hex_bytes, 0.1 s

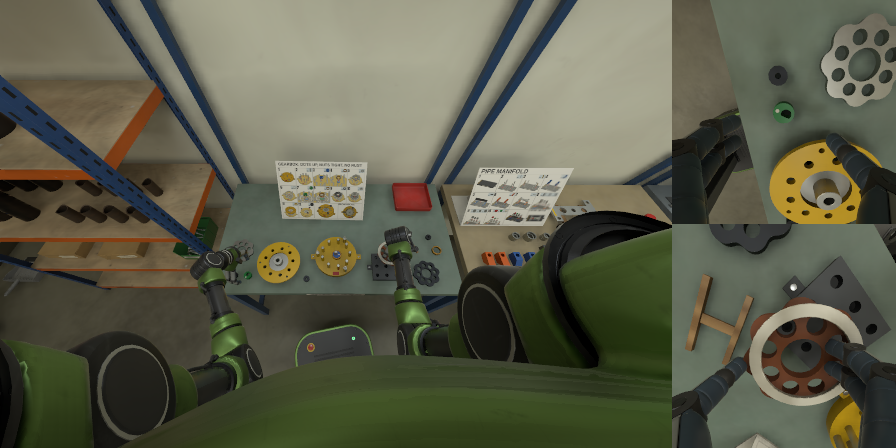R 258 929 403, 0 100 0, -62 0 -78, 79, tips 0 -47 144, 12 49 146, -12 49 146. L -398 917 304, 0 100 -2, 22 2 97, 88, tips 0 53 146, 12 -52 147, -12 -52 147. Base. Head -11 60. Camera 1828, 0 87 50, 100 0 0

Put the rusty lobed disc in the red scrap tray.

7FF8097FA8008008007E48008008008008008008008008008057F88007FB7FA7FA4E28008008008008008008008008008227DF806800800
